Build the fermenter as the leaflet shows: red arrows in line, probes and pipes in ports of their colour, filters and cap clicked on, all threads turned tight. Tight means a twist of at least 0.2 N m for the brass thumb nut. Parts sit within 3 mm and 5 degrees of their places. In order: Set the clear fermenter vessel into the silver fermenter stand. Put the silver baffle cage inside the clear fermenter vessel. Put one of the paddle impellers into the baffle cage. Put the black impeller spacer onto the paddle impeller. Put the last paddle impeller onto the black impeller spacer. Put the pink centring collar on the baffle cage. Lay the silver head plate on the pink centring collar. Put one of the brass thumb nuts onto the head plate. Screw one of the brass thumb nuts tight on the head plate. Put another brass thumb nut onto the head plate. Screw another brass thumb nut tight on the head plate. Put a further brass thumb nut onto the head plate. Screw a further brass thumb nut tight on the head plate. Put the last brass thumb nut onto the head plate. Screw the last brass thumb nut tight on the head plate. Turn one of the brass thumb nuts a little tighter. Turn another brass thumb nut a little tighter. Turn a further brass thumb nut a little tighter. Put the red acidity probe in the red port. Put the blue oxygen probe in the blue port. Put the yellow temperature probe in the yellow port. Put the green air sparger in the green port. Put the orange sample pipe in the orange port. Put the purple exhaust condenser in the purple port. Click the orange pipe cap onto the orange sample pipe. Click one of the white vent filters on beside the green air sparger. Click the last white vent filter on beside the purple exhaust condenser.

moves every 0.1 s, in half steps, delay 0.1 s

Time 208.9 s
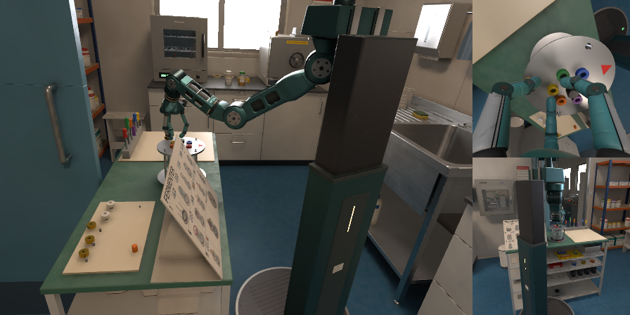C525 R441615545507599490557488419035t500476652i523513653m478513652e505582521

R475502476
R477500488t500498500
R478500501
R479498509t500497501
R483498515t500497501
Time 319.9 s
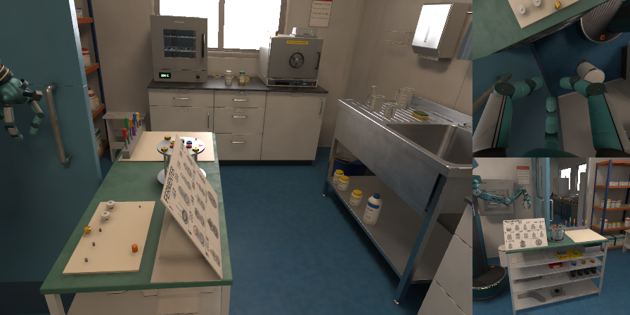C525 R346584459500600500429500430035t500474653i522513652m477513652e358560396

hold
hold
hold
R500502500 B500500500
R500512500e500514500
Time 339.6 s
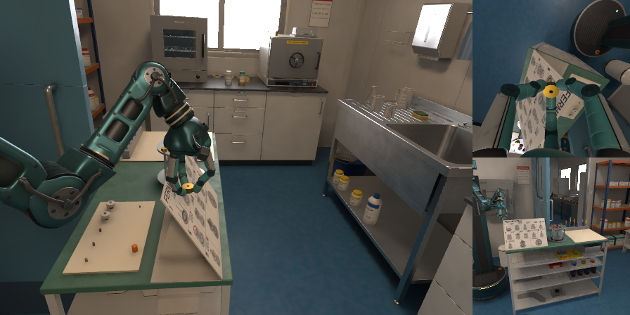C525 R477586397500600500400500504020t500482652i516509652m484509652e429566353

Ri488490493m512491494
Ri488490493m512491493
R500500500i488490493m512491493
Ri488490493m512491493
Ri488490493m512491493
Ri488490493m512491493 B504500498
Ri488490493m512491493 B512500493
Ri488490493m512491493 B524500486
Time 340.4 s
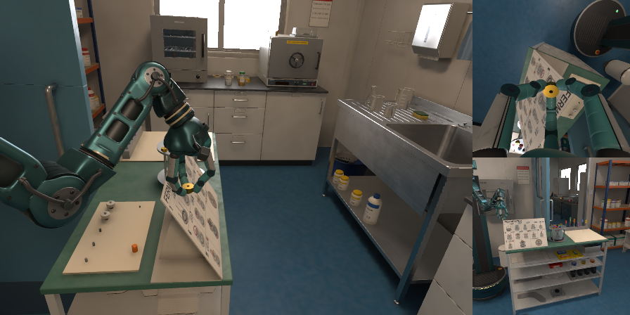C525 R478586397500600500400500504020t500482652i516509652m484509652e431566353

Ri488490493m512491493 B535499479
Ri488490493m512491493 B544499473
Ri488490493m512491493 B553498468
Ri488490493m512491493 B560498465
Ri488490493m512491493 B566498461
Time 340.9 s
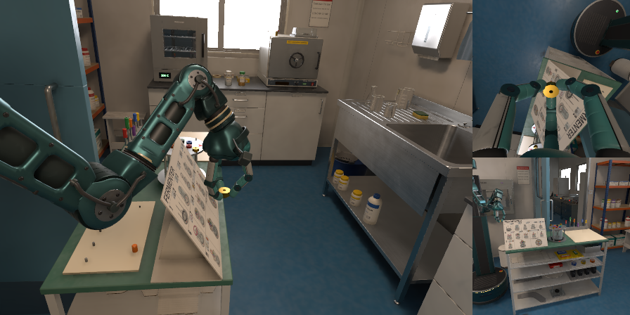C525 R507587393500600500401500513020t500482652i516509652m484509652e458566353

R501500498i488490493m512491493 B569497460
Ri488490493m512491493 B572497457
R503500497i488490493m512491493 B572497457
Ri488490493m512491493 B571497459
Ri488490493m512491493 B568497460
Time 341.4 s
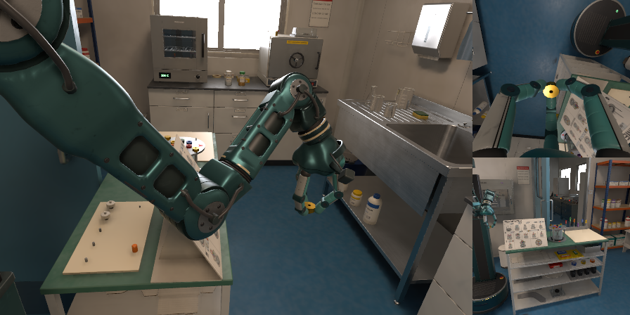C525 R548587382500600500403500526020t500482652i516509652m484509652e491566349

Ri488490493m512491493 B563498464
Ri488490493m512491493 B556498467
Ri488490493m512491493 B548498471
Ri488490493m512491493 B539499477
Ri488490493m512491493 B529499485
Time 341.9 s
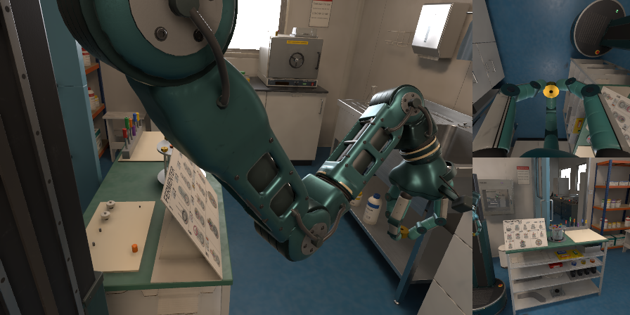C525 R588587365499600500408499538020t500482652i516509652m484509652e526566341

R493496504i488490493m512491493 B518499491
R493496504i488490493m512491493
Ri488490493m512491493
Ri488490493m512491493
Ri489490493m512491493
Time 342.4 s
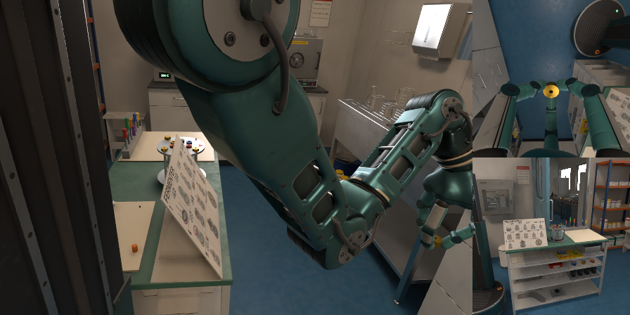C525 R597586361500600500409500541020t500482652i516509652m484509652e535566338

Ri489490493m512491493
Ri489490493m512491493
Ri489490494m512491494
Ri489490494m512491494
Ri489490494m512491494
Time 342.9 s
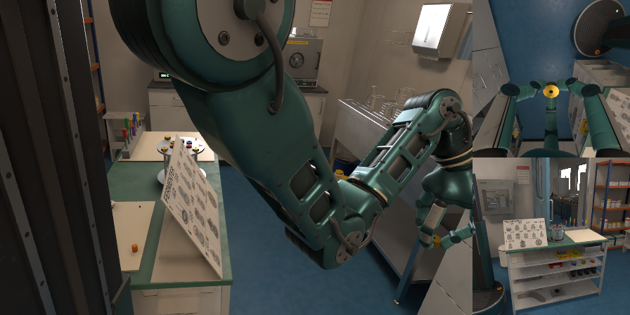C525 R597587361500600500409500541020t500482652i516509652m484509653e535566338

Ri488489493m512491493
Ri488489493m512491493 B500500500
Ri488489493m512490493 B501500501
Ri488489493m512491493 B504500505
Ri488489493m512491493 B508500510
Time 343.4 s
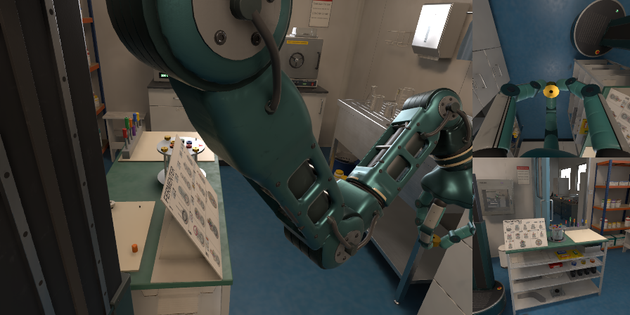C525 R597586361500600500409500541020t500482652i516509652m484509653e535566338

Ri488489493m512491493 B513500516
Ri489489493m512491493 B517500522
R503502501i489489493m511491493 B521501527
Ri489489493m511491493 B525501533
R501500502i489489493m511491493 B530501537
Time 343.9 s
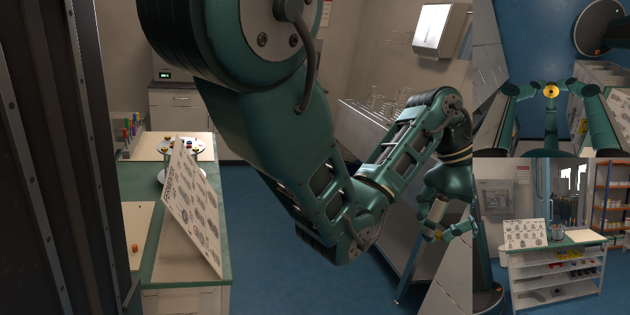C525 R601586367500600500407500535020t500482652i516509652m484509652e543566341

Ri489489493m511491494 B534502541
Ri489489493m511491494 B538502547
Ri489489493m511491494 B541502550
Ri489489493m511491494 B545503554
Ri489489493m511491494 B549503558
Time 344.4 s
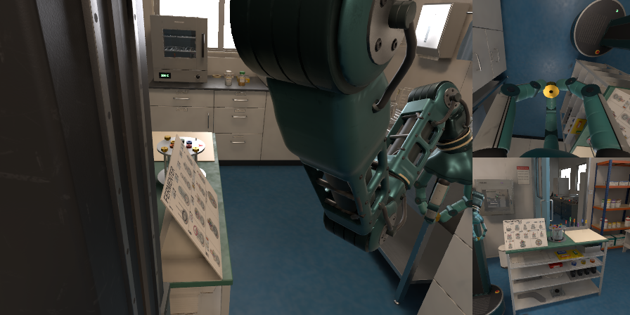C525 R611586384500600500402500522020t500482652i516509652m484509652e557566351

Ri489489493m511491494 B553504561
Ri489489493m511491494 B555504563
R500502502i489489493m511491494 B558504567
Ri489489493m511491494 B561505569
R498500502i489489493m511491494 B565505573
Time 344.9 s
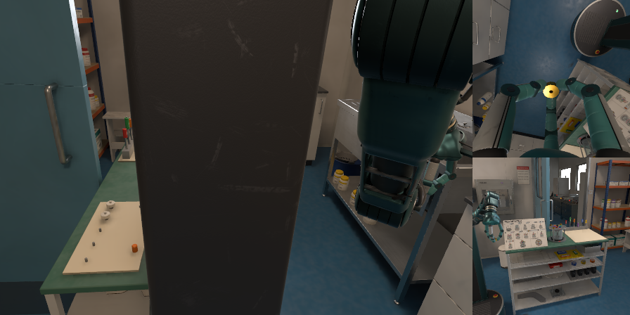C525 R618586409500600500400500502020t500482652i516509652m484509652e571566364

Ri489489493m511491494 B567506575
Ri489489493m511491494 B569506576
Ri489489493m511491494 B571506578
Ri489489493m511491494 B573506579
Ri489489493m511491494 B575506583
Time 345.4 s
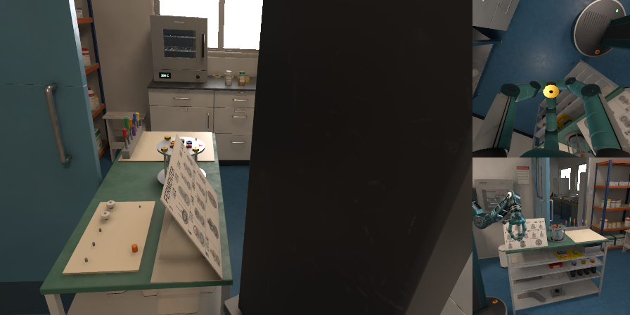C525 R621586449500600500404500472020t500482652i516509652m484509652e590566395

Ri489489493m511491494 B576507585
Ri489489493m511491494 B577507586
Ri489489493m511491494 B579507587
Ri489489493m511491494 B580507587
Ri489489493m511491494 B580507589
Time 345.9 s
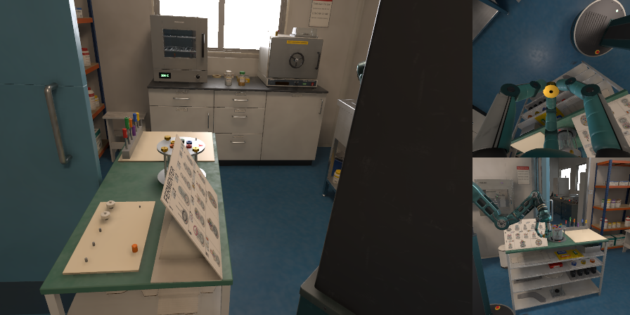C525 R613586485500600500416500446020t500482652i516509652m484509652e598566421

Ri489489493m511491494 B580508590
Ri489489493m511491494 B581508590
Ri489489493m511491494 B581508589
R496500502i489489493m511491494 B580507588
Ri489489493m511491494 B579507588
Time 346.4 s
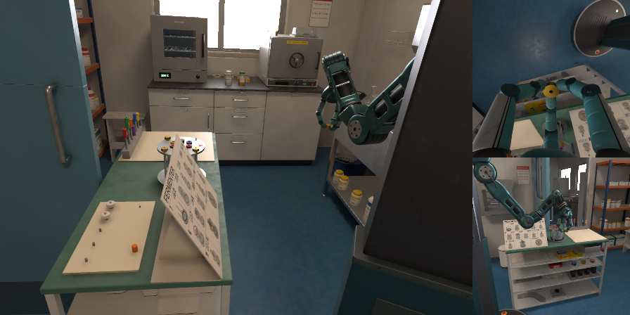C525 R591586522500600500438500422020t500482652i516509652m484509652e598566457

R497500500i489489493m511491494 B579507587
Ri489489493m511491494 B578507586
Ri489489493m511491494 B577507583
Ri489489493m511491494 B575506581
Ri489489493m511491494 B573506579
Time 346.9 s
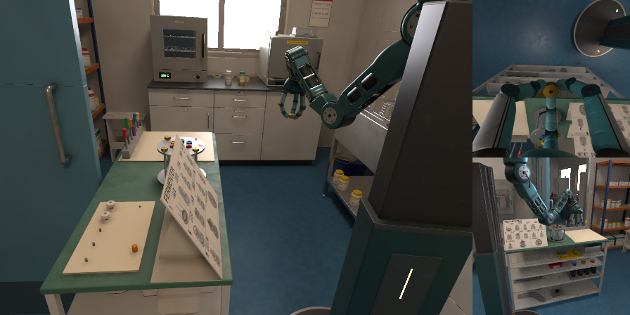C525 R559586550500600500466500406020t500482652i516509652m484509652e586566491

Ri489489493m511491494 B572506578
Ri489489493m511491494 B570506575
Ri489489493m511491494 B568505571
Ri489489493m511491494 B564504568
Ri489489493m511491494 B562504566
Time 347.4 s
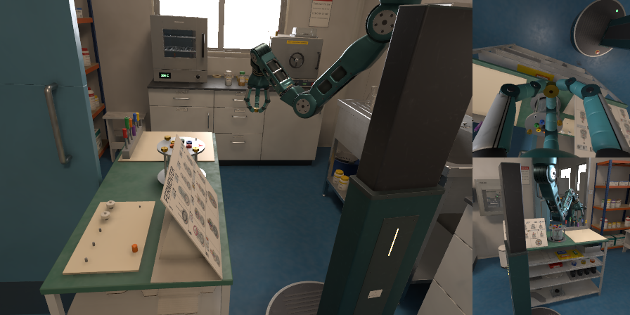C525 R520587567500600500497500400020t500482652i516509652m484509652e562566520

Ri489489493m511491494 B559504564
Ri489489493m511491494 B556503560
Ri489489493m511491494 B553503555
Ri489489493m511491494 B550503552
R502498500i489489493m511491494 B547502549
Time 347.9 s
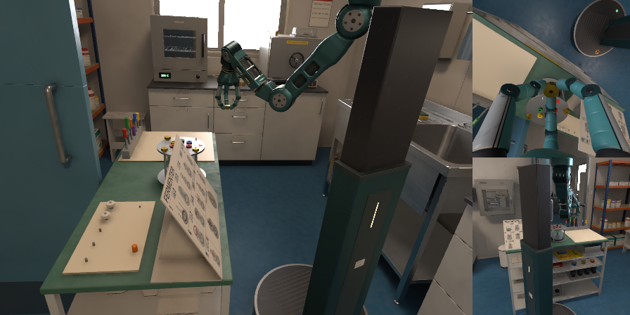C525 R492587570500600500518500402020t500482652i516509652m484509652e546566532

Ri489489493m511491494 B543502544
Ri489489493m511491494 B539501541
Ri489489493m511491494 B535501537
Ri489489493m511491494 B532501532
Ri489489493m511491494 B528501529
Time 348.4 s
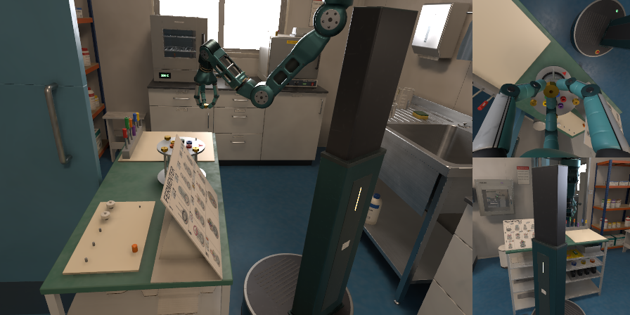C525 R468586569500600500536500407020t500482652i516509652m484509652e526566542

Ri489489493m511491494 B524500523
Ri489489493m511491494 B519500518
R502500501i489489493m511491494 B515500515
Ri489489493m511491494 B511500513
Ri489489493m511491494 B507500509
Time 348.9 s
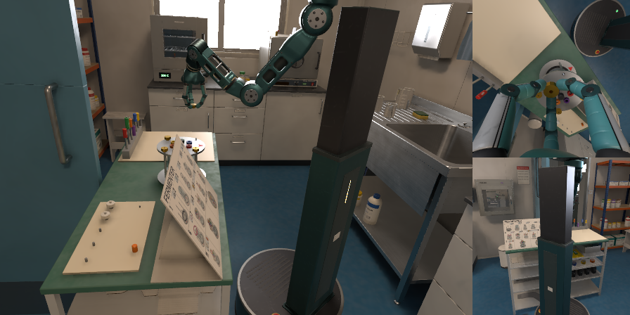C525 R457587568500600500543500410020t500482652i516509652m484509652e519566545

R503498499i489489493m511491494
Ri489489493m511491494
Ri489489493m511491494
Ri489489493m511491494
Ri489489493m510491494
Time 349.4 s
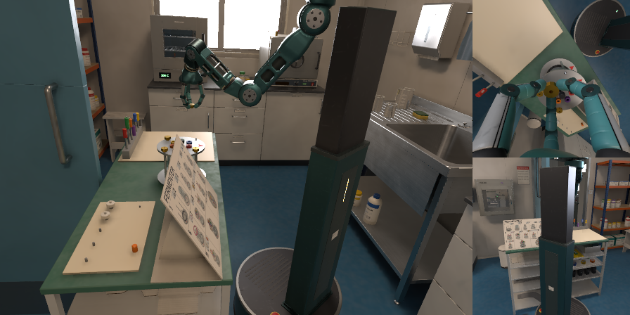C525 R456586567500600500543500410020t500482652i516509652m484509652e518566545

Ri489489493m510491494
Ri489489493m510491494
Ri489489493m510491494
Ri489489493m510491494
Ri489489493m510491494
Ri489489493m510491494
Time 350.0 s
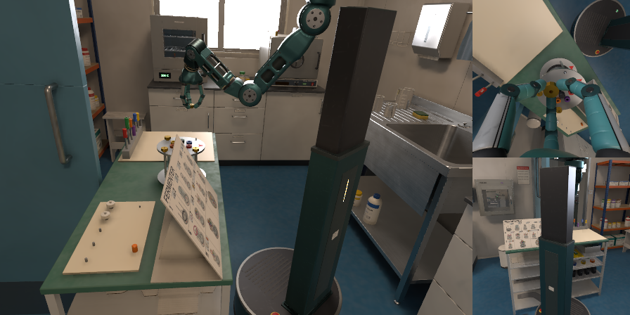C525 R456586567500600500544500410020t500482652i516509652m484509652e518566545

R502506494500498500500i489489493m510491494
R507516486500496500500i489489493m510491494
R515536471500494500500i489489493m510491494
R521558461500490500500i489489493m510491494
R524576456500490500500i489489493m510491494
R524580458499488502500i489489493m510491494
